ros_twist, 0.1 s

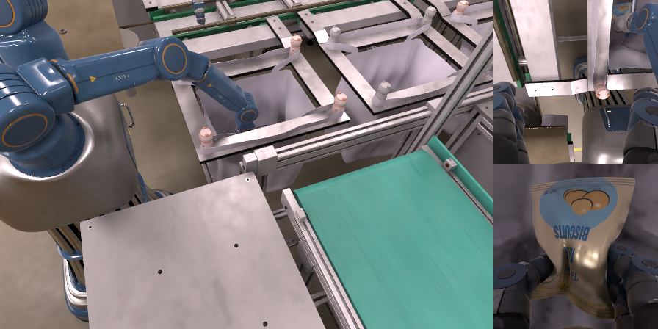R 527 -18 584, 0 0 -100, 0 -100 0, 36, tips 0 -30 116, 15 31 118, -15 27 117. L 448 191 1031, 0 0 -100, 0 -100 0, 115, tips 0 72 116, 15 -71 117, -15 -71 117. Camera 265 -699 1524, 22 54 -81, 94 -35 2

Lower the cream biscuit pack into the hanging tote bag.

right_twist: {linear: {x: 0.002, y: 0.001, z: -0.086}, angular: {x: 0.00, y: 0.00, z: 0.00}}
right_gripper: {position: 0.034}
right_thumb: {thumb_x: 0.000, thumb_y: 0.000, thumb_z: 0.000}
right_index: {index_x: 0.000, index_y: 0.000, index_z: 0.000}
right_middle: {middle_x: 0.000, middle_y: 0.000, middle_z: 0.000}
left_twist: {linear: {x: 0.004, y: 0.000, z: -0.084}, angular: {x: 0.00, y: 0.00, z: 0.00}}
left_gripper: {position: 0.115}
left_thumb: {thumb_x: 0.000, thumb_y: 0.000, thumb_z: 0.000}
left_index: {index_x: 0.000, index_y: 0.000, index_z: 0.000}
left_middle: {middle_x: 0.000, middle_y: 0.000, middle_z: 0.000}
